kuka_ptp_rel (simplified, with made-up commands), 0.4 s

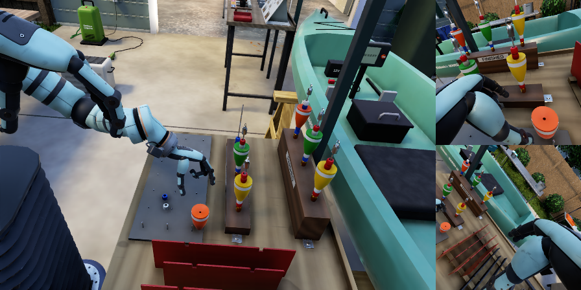R joints 146 91 -99 123 -108 96 -149, 407 -230 446, 0 0 -100, 100 0 0, 81, tips 13 -10 103, 18 89 104, 3 90 105. L joints 46 12 -34 95 35 -94 109, 569 -13 104, 17 -47 -87, -94 -35 0, 45, tips 13 0 105, 13 -79 105, 5 -36 62. Torso joints 240. Base. Camera 515 -477 616, 15 76 -63, 99 -14 7

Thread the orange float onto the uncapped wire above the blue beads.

R: PTP_REL {A1 0.07, A2 0.06, A3 0.02, A4 0.03, A5 0.01, A6 0.08, A7 -0.04}
L: PTP_REL {A1 2.67, A2 0.21, A3 -5.07, A4 -1.74, A5 0.05, A6 0.54, A7 5.29}
L: GRIP(45.6)
